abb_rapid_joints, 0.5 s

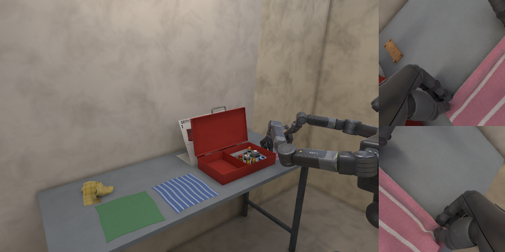R joints 91 20 -77 62 72 -74 27, 650 -99 21, -25 -1 -97, 94 26 -24, 0, tips 14 41 124, 22 52 126, 3 51 125, -13 47 122, -27 49 109. L joints 85 19 -67 64 63 -79 28, 648 95 20, -24 -1 -97, -94 24 24, 0, tips 14 -41 125, 24 -50 126, 6 -51 126, -10 -43 56, -22 -42 51. Torso joints 207. Base. Camera -383 1390 782, 79 -50 -34, -54 -84 -1
T_ROB_R: MoveAbsJ [90.5,20.4,-77.1,62.1,71.8,-74.2,27.2], vmax, fine, tool0;
T_ROB_R: g_MoveTo 0.0;
T_ROB_R: Set_thumb [14.2,40.6,124.0];
T_ROB_R: Set_index [22.3,52.4,126.2];
T_ROB_R: Set_middle [3.2,51.4,125.1];
T_ROB_R: Set_ring [-12.7,47.0,121.9];
T_ROB_R: Set_little [-27.2,48.7,109.5];
T_ROB_L: MoveAbsJ [85.3,19.1,-67.2,63.5,63.4,-78.8,27.8], vmax, fine, tool0;
T_ROB_L: g_MoveTo 0.0;
T_ROB_L: Set_thumb [14.4,-40.8,125.0];
T_ROB_L: Set_index [23.9,-50.5,125.6];
T_ROB_L: Set_middle [5.6,-50.8,125.6];
T_ROB_L: Set_ring [-10.5,-42.7,55.7];
T_ROB_L: Set_little [-22.1,-42.1,50.8];
Set_torso [206.8];
Set_base [0.0,0.0,0.0];

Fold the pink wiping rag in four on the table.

T_ROB_R: MoveAbsJ [90.8,20.3,-76.9,61.8,71.9,-74.4,26.9], vmax, fine, tool0;
T_ROB_R: g_MoveTo 28.2;
T_ROB_R: Set_thumb [14.8,25.1,124.5];
T_ROB_R: Set_index [20.8,68.3,125.6];
T_ROB_R: Set_middle [4.1,67.4,125.1];
T_ROB_R: Set_ring [-12.7,67.2,121.6];
T_ROB_R: Set_little [-28.4,66.6,109.4];
T_ROB_L: MoveAbsJ [85.6,19.1,-67.0,63.3,63.5,-79.0,27.6], vmax, fine, tool0;
T_ROB_L: g_MoveTo 28.1;
T_ROB_L: Set_thumb [15.0,-25.1,124.3];
T_ROB_L: Set_index [23.6,-68.8,126.0];
T_ROB_L: Set_middle [6.0,-68.5,125.7];
T_ROB_L: Set_ring [-10.4,-40.5,62.4];
T_ROB_L: Set_little [-21.2,-38.9,57.7];
